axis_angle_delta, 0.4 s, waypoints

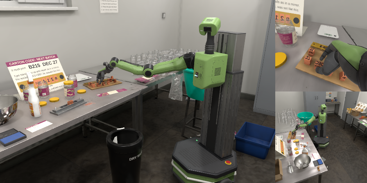R 685 -585 48, 40 9 -91, 20 -98 0, 15, tips 15 26 124, 15 68 125, 6 44 74, -10 40 66. Base. Camera 1212 1229 614, -41 -85 -33, -90 44 -1

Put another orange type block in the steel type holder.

position: 0.0 0.0 -0.7; rotation: -0.56 0.13 -0.82 0.1; thumb: 0.0 0.1 0.0; index: 0.0 -0.1 0.0; middle: 0.0 0.0 0.0; ring: 0.0 0.0 0.0
base: 0.0 0.0 0.1
